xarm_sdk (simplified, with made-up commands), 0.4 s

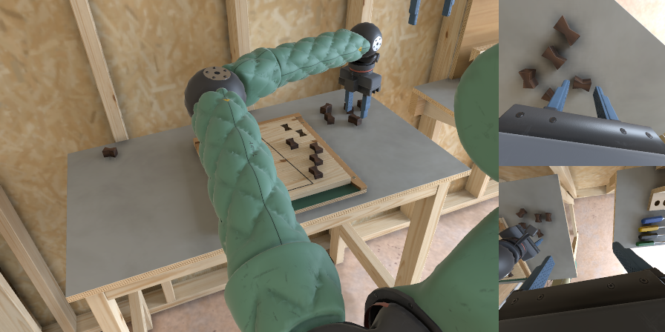R 743 -543 279, 0 0 -100, 0 -100 0, 110. L 759 -338 43, 0 0 -100, -98 -20 0, 46. Camera -42 360 641, 73 -32 -61, -44 -90 -6
right.set_servo_cartesian([743.2, -543.3, 278.7, -179.9, 0.1, 0.0])
right.set_gripper_position(850)
left.set_servo_cartesian([758.5, -338.5, 42.9, -180.0, 0.1, -78.3])
left.set_gripper_position(353)

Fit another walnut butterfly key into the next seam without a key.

right.set_servo_cartesian([743.6, -542.4, 278.8, -180.0, 0.1, 0.0])
left.set_servo_cartesian([758.5, -338.3, 25.8, -180.0, 0.1, -78.3])
left.set_gripper_position(44)
